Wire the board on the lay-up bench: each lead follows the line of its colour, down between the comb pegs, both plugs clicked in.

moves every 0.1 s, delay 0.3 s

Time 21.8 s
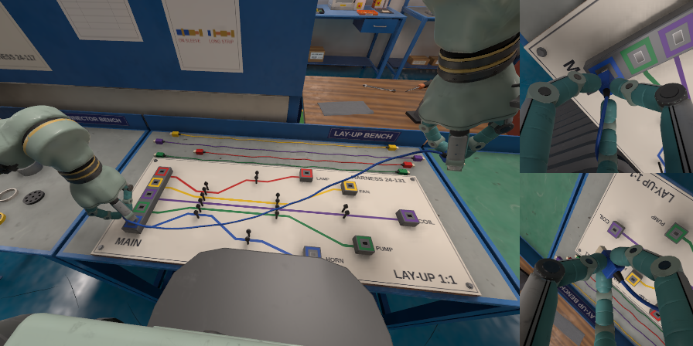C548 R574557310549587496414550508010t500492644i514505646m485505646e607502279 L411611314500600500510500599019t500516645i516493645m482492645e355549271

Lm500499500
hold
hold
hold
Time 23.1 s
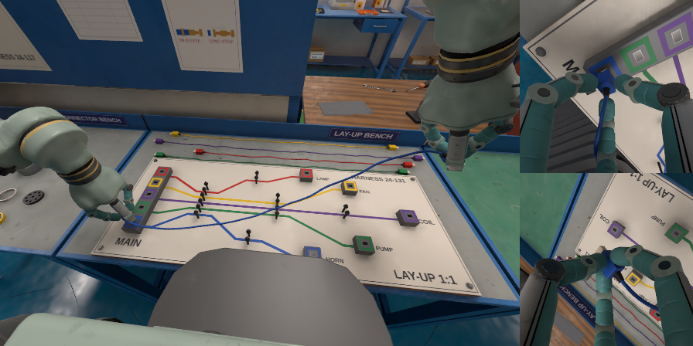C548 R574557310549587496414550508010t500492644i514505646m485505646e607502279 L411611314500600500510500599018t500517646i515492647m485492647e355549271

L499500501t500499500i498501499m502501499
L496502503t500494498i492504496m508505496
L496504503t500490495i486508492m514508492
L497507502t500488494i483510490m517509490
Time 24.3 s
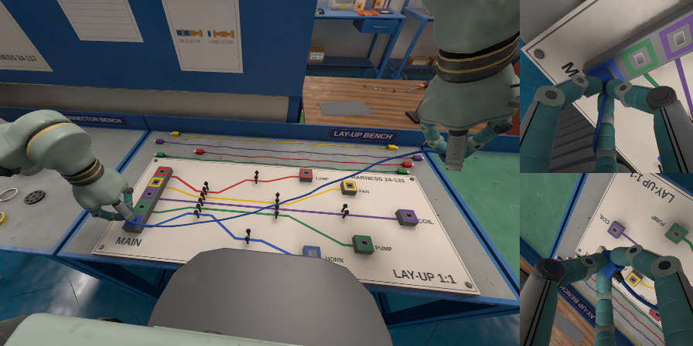C548 R574557310549587496414550508010t500492644i514505646m485505646e607502280 L411613315499600500510500599005t500508645i511493647m493495645e355549273

hold
hold
hold
R503504500 L500506499m514509492
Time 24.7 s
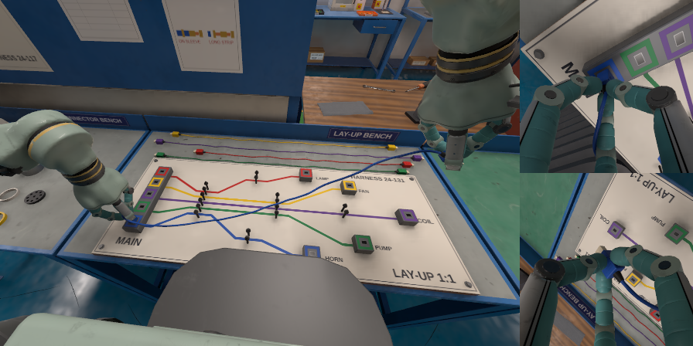C548 R574557310549587496414549508010t500492644i514505646m485505646e606502280 L411613315499600500510500599004t500508645i512493646m493495644e355549273

R507511499t500502499i483496491m516496492 L500501498t500493496i485509492m511507494
R512519499 L500498499t500501499i494504497m501502499
R516524497t500501499i485496492 L501495501t500509501i503499500m493497502
R519527496m515497493 L502491508t500510501i505497500m491495502
R520528496i485497493m514497493 L503486514501498500500i506497500m490495502
R521529496t501501500 L507476519503493502500m492496501
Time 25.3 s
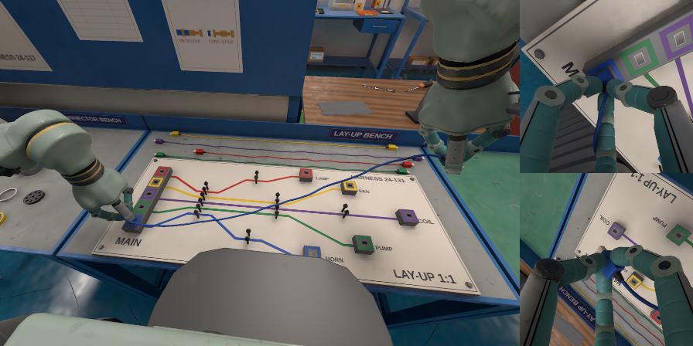C548 R577562310549587495414550508010t500492644i514505646m485505646e610505279 L411612314499600500510501599007t500511645i512493647m491494645e356549272

R520528497i486497493 L510468520505487504500i502499500m497498500e513479524
R517524497500500501500 L513464518507483506500m501500500e513477525
R513519497 L513467512506482506500
R508511498m514497494 L509477505505487504500
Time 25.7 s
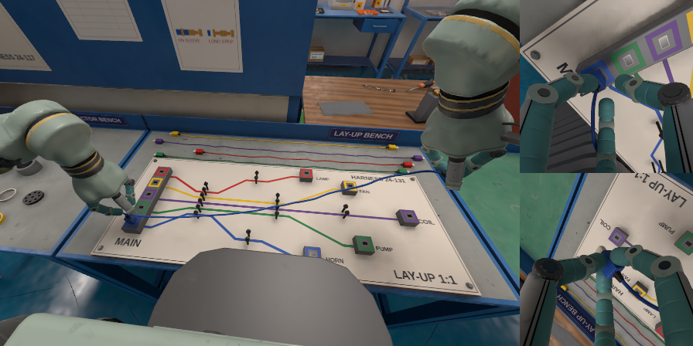C548 R584571309549587496414550508010t500491644i514505646m485506646e616512278 L412606320498600502504498600024t500519646i517490647m482490647e358546276

hold
hold
L500499499
hold
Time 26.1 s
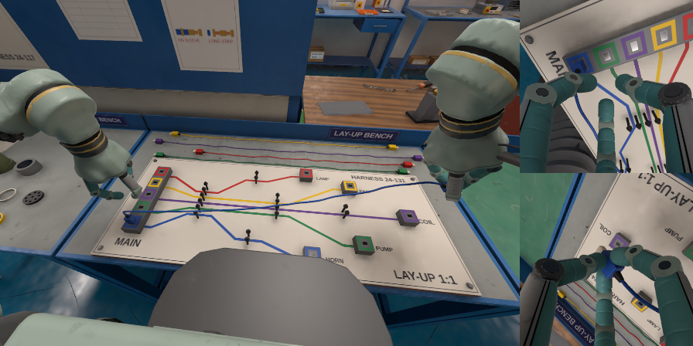C548 R587577308549587495413549508011t500491644i514505646m485506646e619516276 L415598323492599507489492599023t500519646i517490646m483490647e360540281

hold
hold
Rm514496493
L501498498500499501500t500496500i497502500m504502500
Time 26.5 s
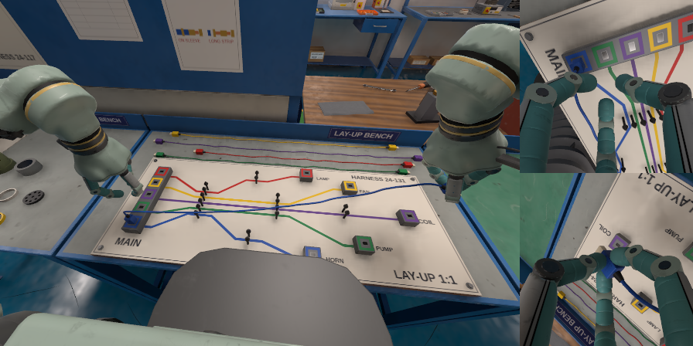C548 R587577308549587495413549508011t500491644i514505646m485506646e619517276 L415598323492599508488491599023t500519646i517490646m484490647e361540281

L508498497502493502500i496502500m504503500
R501499499 L516497495505486505500t500496500i496502500m505503500
R502499499 L527496493508477508500t500496500i496503500m505503500
R504499499500501500500 L534495491511471510500t500496500i496503500m505503500
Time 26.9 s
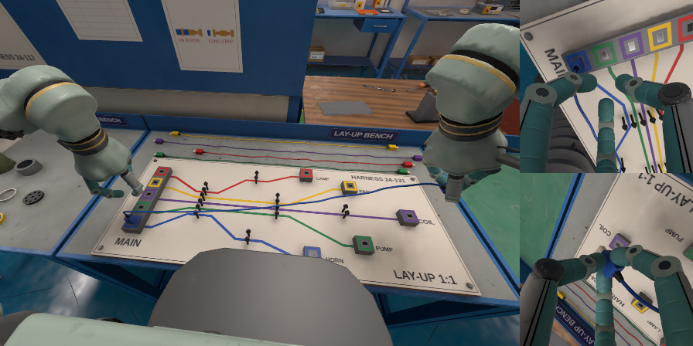C548 R587577308549587495413549508011t500491644i514505646m485506646e619516276 L415598323492599507487492599019t500517646i516491647m485491647e361540282

L539494490512468511500t500496500i496503500m505503500
R504499499 L540495489513466511500t500496500i495502500m505503499
R503499498 L540495489513465511500t500496500i495502500m505503499
L540495489513465511500t500496500i495503500m504502500
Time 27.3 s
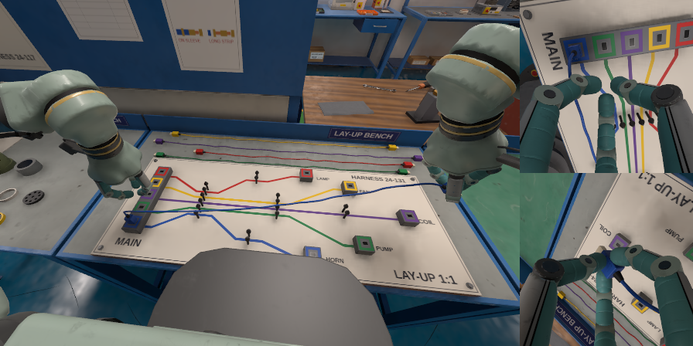C548 R588577308549587495413549509011t500491644i514505646m485506646e619516276 L423597321480597513464481591008t500512646i511494647m491495647e370535295

R502499498 L540495490513465511500t500495500i495503500
R502499499 L540495490513465511500t500498499i497502498m503502498
R503499499 L540495490513465511500t500495498i493504496m507504496e576493537
L539495490512465511500i493504496e574491528
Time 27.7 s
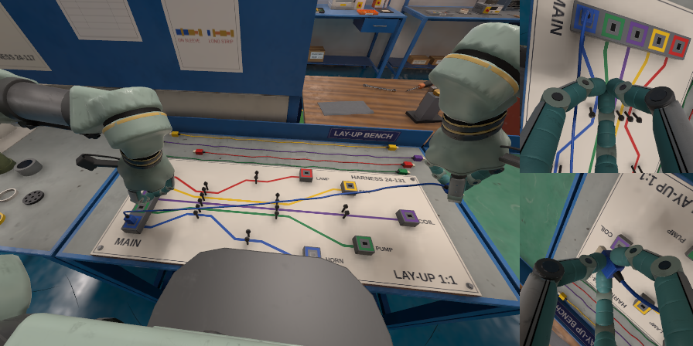C548 R588577308549587495413549509011t500491644i514505646m485506646e620516275 L436595318462591515437462568000t500509647i507496648m494496648e392530315

R502499498 L538495490512465511500t500495498e571489520
L537497491513466511500e564496516
R501498499 L531504492513472509500
L523514493513480506500
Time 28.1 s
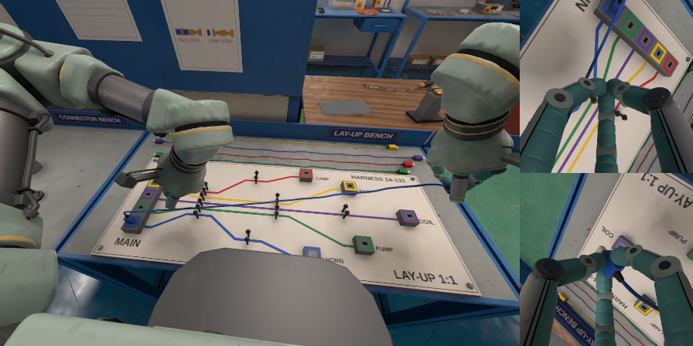C549 R589577308549587495413549509011t500491644i514505646m485506646e620516275 L448593315446584510423446533000t500508647i507496647m494497648e417528325

L514524496512488503500
R498498499 L507530501512494501500
R496499499 L504532508513497500500
R494499499 L502531515514498500500t500493497i491505495m510506495
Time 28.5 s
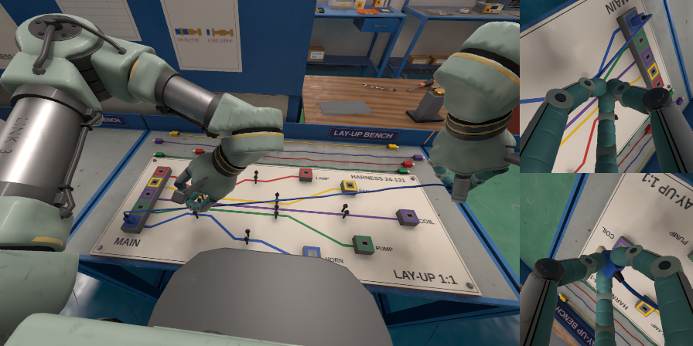C549 R589576308549587495413549509010t500491644i514505646m485506646e620516274 L458595313436577503423436500000t500508647i507496648m494497648e432531329

R490499499m513495493 L502530521514497500500t500488494i485509490m516509490
R487499500 L502529523513497500500t500485492i481511487m520511487
R484499500 L501530519511498500500
R483499501e488495514 L501530514m519511487
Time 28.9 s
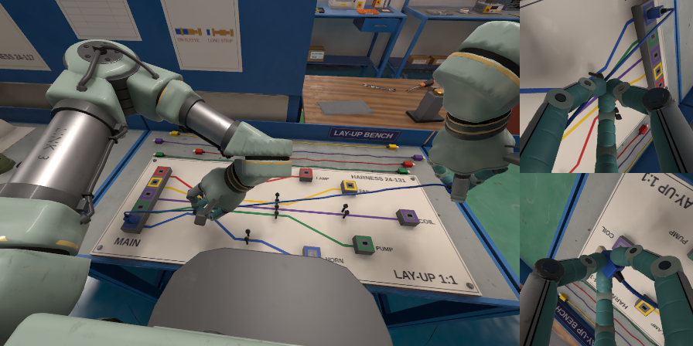C549 R588576308549587495413549509010t500491644i514505646m485506646e619516275 L460605316435575511424436487000t500507647i506497647m494497648e437538331

R483498500e488495513 L502528508497500499500t500486492
R484497497m514496493 L503525504486502499500
R487494488500500502500 L503517497477508500500
R491491477498500505500 L504509491473515502500
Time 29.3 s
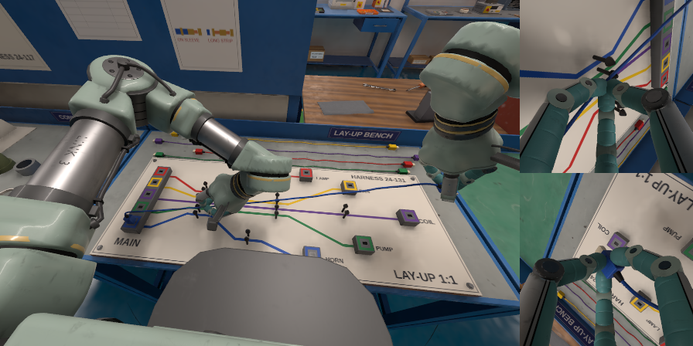C549 R584577308549587495413549509010t500491644i514505646m485505646e616515279 L461616322434573518425437478000t500507647i506498647m495497647e439545332

R492488469494500506500 L505502485472521502500
R491487466489500506500 L507499481472524503500
R487486467485500504500 L509498478474523503500
R484487470484500503500 L511499476477520504500
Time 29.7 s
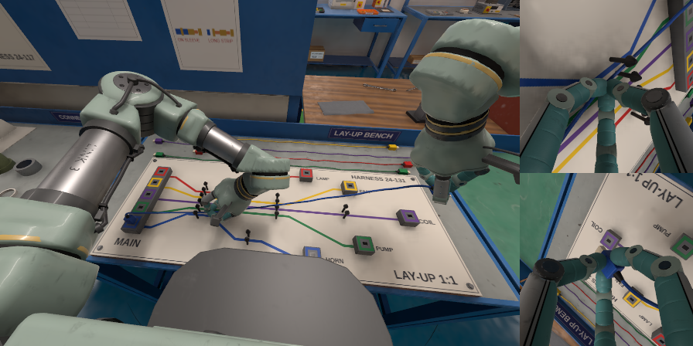C549 R580575304547588494412547509010t500491644i514505646m485505646e617515278 L462622321434575506425434501000t500507647i506498647m495497647e439548332

R484492474485500502500t501502499i485496492m515495492 L514500475482515504500
R488500478488500501500t500501500i487497493m514496493 L516500475487511503500
R498516484492500501500t500502499i485496492m515495492 L518501480492506502500
R509531490t501500500i487496493m514496493 L518501486496502501500
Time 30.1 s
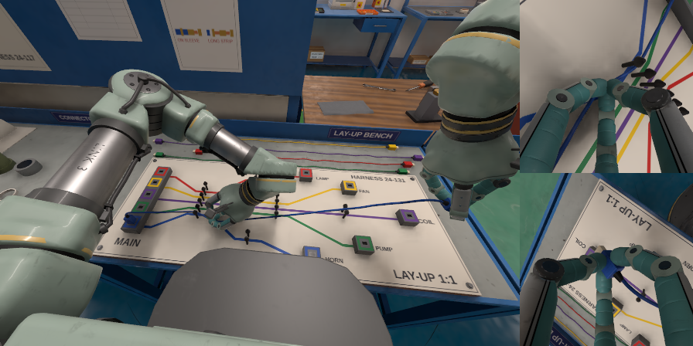C549 R576571294542589481410543501010t500491644i514505646m485505646e615513279 L465621315432573501433437538000t500507647i506498647m495498647e445548332

R517544494t500502499i485495492m515495492 L515502493
R519550496t500503499i484495491m517494491 L511501496500499500500
R516553496t500504498i482494490m518493490 L506501497501499499500
R510552496500500500500 L503500498502499499500
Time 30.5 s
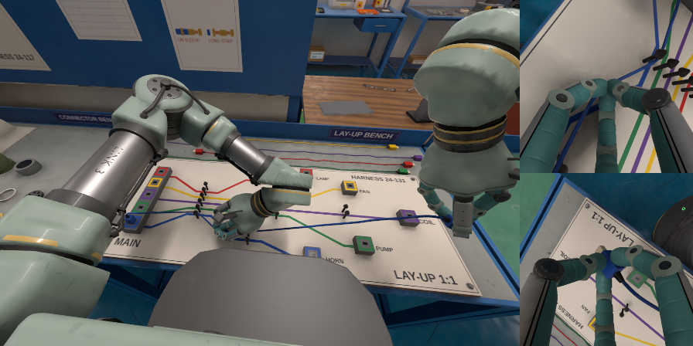C549 R575577289541587473409542497010t500491644i514505645m485505646e617520281 L470622309430572499437439549000t500507647i506498647m495498648e453550332

R501548496499500500500 L501500498504499498500
R493542496498500500500m519493490 L501500498507500497500
R488533497 L500499497507500497500
R488524497t500500501i487496493m514496493 L500499498507500497500
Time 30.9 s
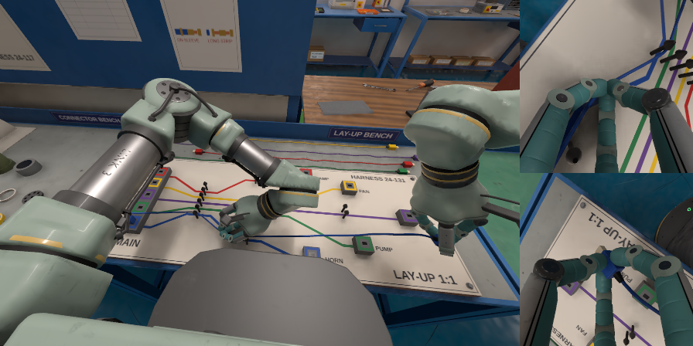C549 R580594288541587472409542497010t500492644i514505645m485505646e621532282 L473622308431572500437439548000t500507647i506498647m495498648e454551332

R491514498i487497494 L499499498
R495506498500500500500m514497493
Rt500501499
hold
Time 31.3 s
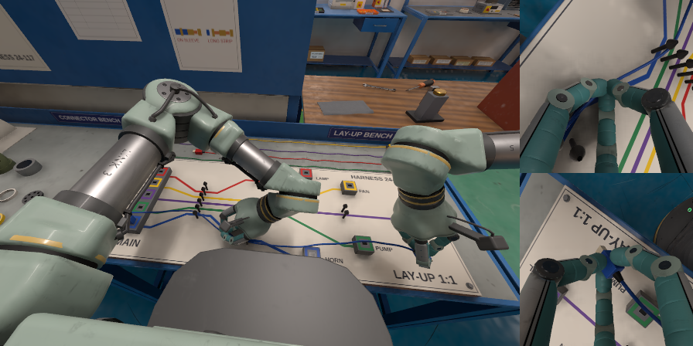C549 R578606287541586470409542497010t500491644i514505645m485505646e619540287 L473623308433574505435438543000t500507647i506498647m495497648e454551332

hold
hold
hold
hold
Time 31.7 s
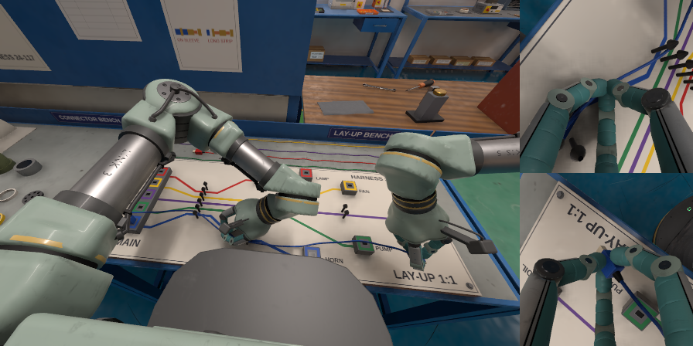C549 R577607287541586470409542496011t500491644i514505645m485505646e618540288 L473623308433574506434438542000t500507647i506498647m495497648e454551332

R498498499 L498499499
R497498499
hold
R498498499 L498499499
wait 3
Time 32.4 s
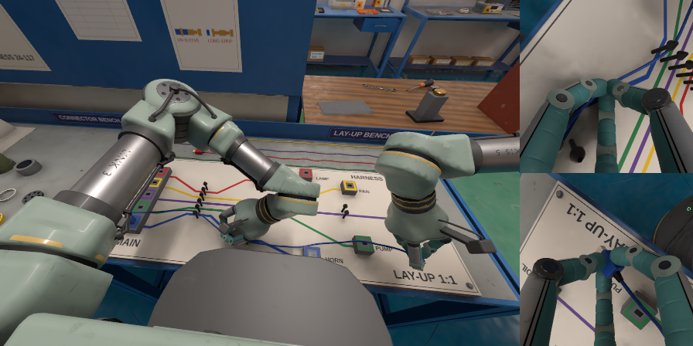C549 R577607287541586470409542496011t500491644i514505645m485505646e618540288 L473623308433574506434438543000t500507647i506498647m495497648e454551332

hold
R493498499498495505500 L498487499501498500500
R487497500495489510500m513497494 L497475499503495500500
R479496500492482517500 L493460501505491499500
R474495501490477521500 L485455502506487499500
R471494501489474524500 L469461507507483499500
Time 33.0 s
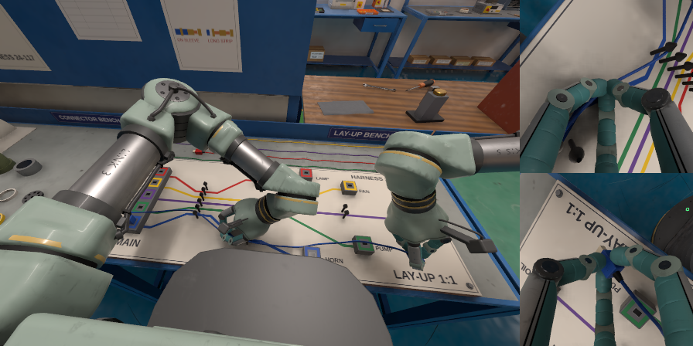C549 R575606287539587470408538492011t500491644i514505645m485505646e618540288 L472620308433574505434437541000t500507647i506498647m495497648e453549332

R469494502489473525500i487496494 L452473512508480500500
R469494502489473525500 L437485517510477499500t500492496i490505494m510506493
R469495502489473525500 L428493519511475499500t500497498i495503497m505503496
R470495501489473525500i487497494 L426497519511475499500i496503497
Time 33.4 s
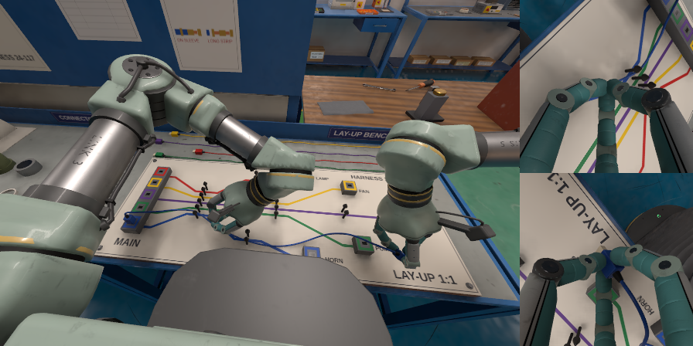C548 R566605288525592468408512463011t500491644i514505645m485505646e618542288 L465607310434575499427436524000t500507647i506498647m495497648e441540332

R470495501489473526500 L429502517510476500500
R469495503489473526500 L444513512508482500500m505504497
R467496504489473526500 L461526506506489500500i495503497
R464498508489473525500 L479536502503495500500
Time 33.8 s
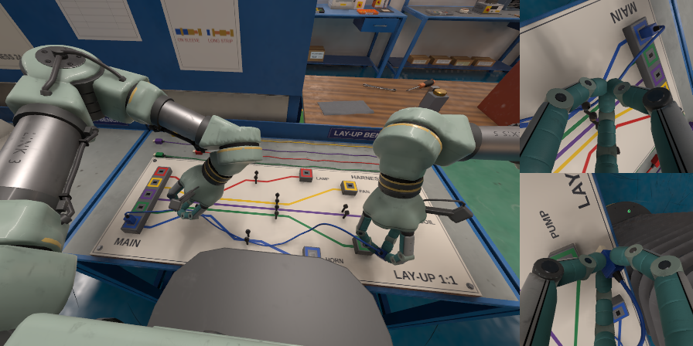C549 R556604288509592462425481437011t500491644i514505646m485505646e618544290 L442606316436576490424435495000t500508647i507497647m494497647e414537327

R461499510489473525500 L490539500m505503497
R459499512489473525500 L496534500t500494497i492504496m509505495
R457501512489474525500 L498527499t500489494i486508491m515508491
R459508511491478521500 Lt500486492i482510488m519511487
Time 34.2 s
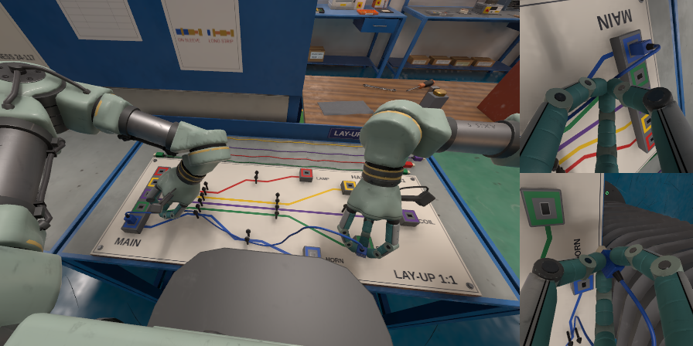C549 R545603291496587451456455423011t500491644i514505646m485505646e613548296 L432616318437577487425436484000t500508647i507497647m494497647e404544324

R462517508493484515500 L499503498
R474522504496491509500 L501481501t500486492
R486521501 L503462503
R496514500t501502500 L505446505t500485492i482509488
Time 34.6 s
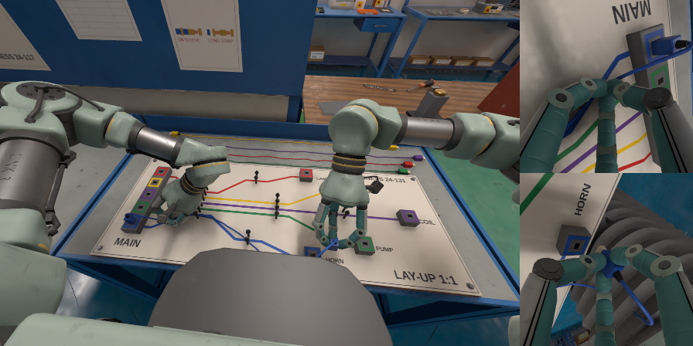C549 R531605294490579440490439421011t500491644i514505646m485505646e602554305 L431623317437577487425436484000t500508647i506498647m495498647e405549324

Rt501502500 L505443504
Rm513496494 L504457503
Rt501501499 L502476501
Rt501501499
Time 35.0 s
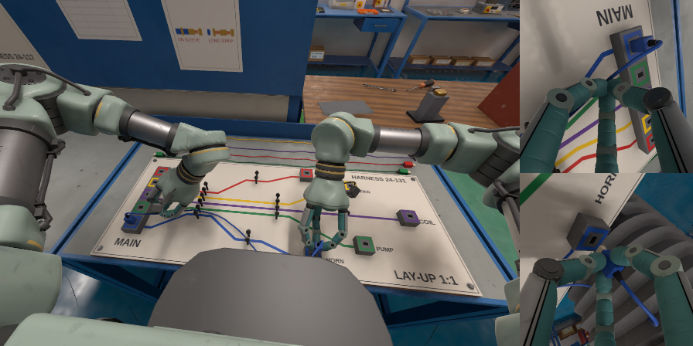C549 R527611295490578438495437422010t500491645i514505646m485505646e599559307 L432609319437577487425436484000t500507647i506498647m495498647e404538323

Rt501501499
hold
Lt500489494i486507491m515508490
Lt500495498i494503497m506503497
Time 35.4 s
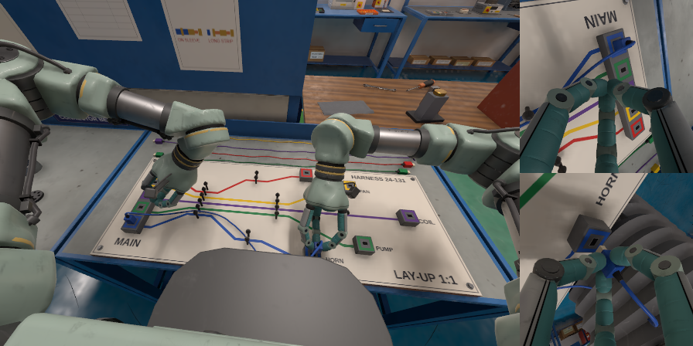C549 R527611295489578438495437422011t500491644i514505646m485505646e599559306 L433604320437577487425436484000t500507647i506498647m495498647e404533322

Lt500496498i496502497m505503497
R501499498 L501499498t500496498m505503497
Li495503497
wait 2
Li495503497
hold
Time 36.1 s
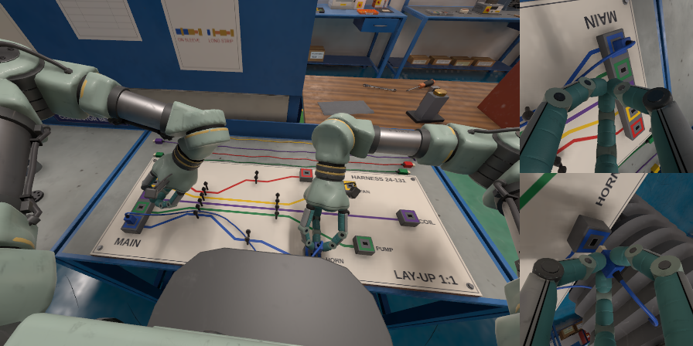C549 R528611295489578438495437422011t500491644i514505646m485505646e599559306 L433604319437577487425436484000t500508647i507497647m494497647e405534322

hold
R499502499502500500500t501504498i484495492m516495492
R499505500504499500500t501505498i483495491m517494491
R499507499t501504498
R499506498t501504498 Lt500496497m505504496
R498506497501500500500t501504498
R497505496t501504498 Lt500496498
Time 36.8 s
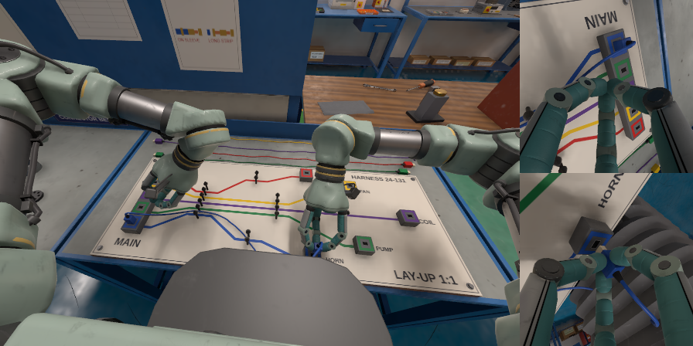C549 R527613295490580440496440420010t500492644i514505645m485505646e599559306 L433604319437577487425436484000t500508647i507497647m494497647e404534322

R498506497t501504498 Lt500496498m505503497
R499506498t501504498
R501506499t501503498
R501507499t501504498i482494490m518493490
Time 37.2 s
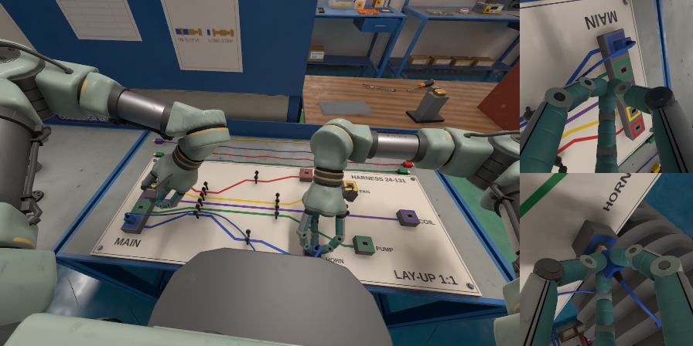C549 R527615294490580441496440420010t500492644i514505645m485505646e599561307 L433604319437577487425436484000t500509647i507497647m494497647e405534322

Rt501505498i480493489m520492489
R500504499t501507497i479492487m522491487
R500501499t501507497i478491487m523491486 Li496503497
R500500498i478490486 Lm504503497
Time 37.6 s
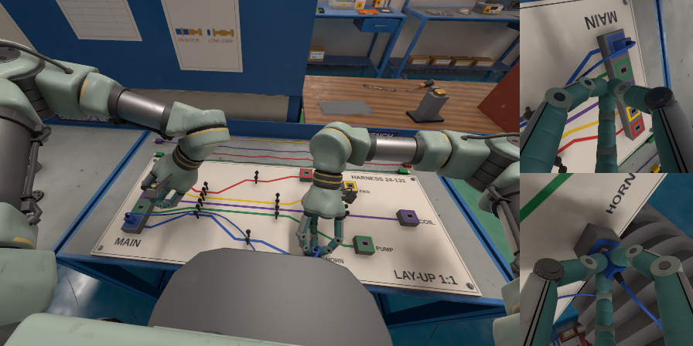C549 R527616294490580441496440420009t500493643i514505645m485505646e599562307 L433604320437577487425436484000t500509647i507497647m494497647e405534322

R500499498t501506497
hold
Rt501506496
Rt501506496 L500498499
hold
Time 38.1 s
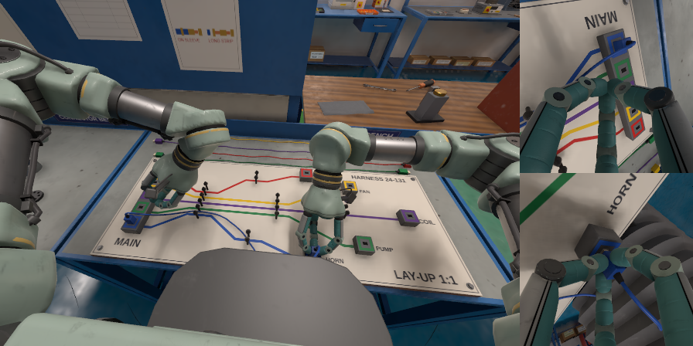C549 R527616294490580441496440420009t500493643i514505645m485504646e599561307 L433603319437577487425436484000t500509647i507498646m494497647e405534322

hold
R500500499t500503499i488495494m513496494
R500499500501500500500t500501500i499500500m500500501
R500498500504500499500t500499500i501501500m499501500
R500496500508500499500t500497500i502501500m498501500
R500493498514500497500t500496500i503501499m497502499 Li496502498
R499489496520501496500t500496500
R499487494524501495500
